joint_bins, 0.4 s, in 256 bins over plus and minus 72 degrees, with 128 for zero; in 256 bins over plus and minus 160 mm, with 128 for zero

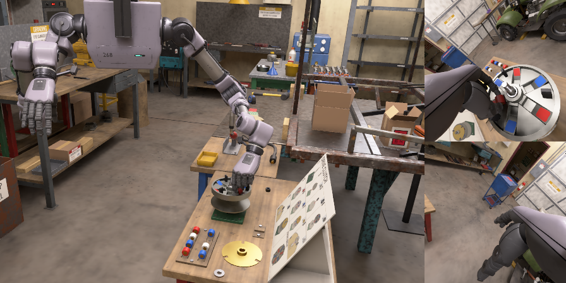R joints 24 16 127 -163 112 -169, 476 -198 400, 0 0 -100, 100 0 0, 96, tips 15 -12 123, 26 105 124, 5 106 125, -16 106 122, -40 102 103. L joints -9 42 98 67 -59 -45, 410 419 126, 0 0 -100, -73 68 0, 6, tips 15 -32 124, 22 -61 125, 5 -45 63, -12 -43 55, -28 -41 50. Torso joints 620. Base. Camera 1601 122 778, -92 14 -36, 14 99 4

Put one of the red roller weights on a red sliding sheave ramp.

128 128 128 128 128 128 255 128 128 128 128 128 128 128 128 128 128 128 128 128 128 128 128 128 128 128 128 128 23 127 131 129 128 125 128 128 128 128 128 128 128 128 128 128 128 128 128 128
